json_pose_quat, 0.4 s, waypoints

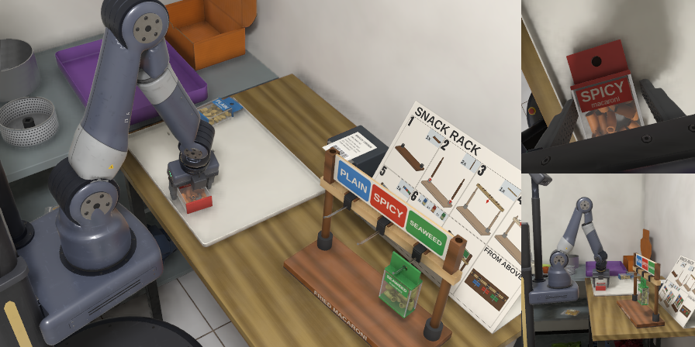R 341 38 23, 10 32 -94, 96 -29 0, 79. Base. Camera -328 -943 1121, 50 55 -67, 74 -68 0
{"arm": {"position": [0.341, 0.038, 0.023], "rotation": [0.103, -0.793, -0.585, -0.137], "gripper": 0.079}, "base": [0.000, 0.000, 0.000]}

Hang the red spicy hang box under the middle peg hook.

{"arm": {"position": [0.341, 0.038, 0.022], "rotation": [0.104, -0.792, -0.586, -0.141], "gripper": 0.072}}
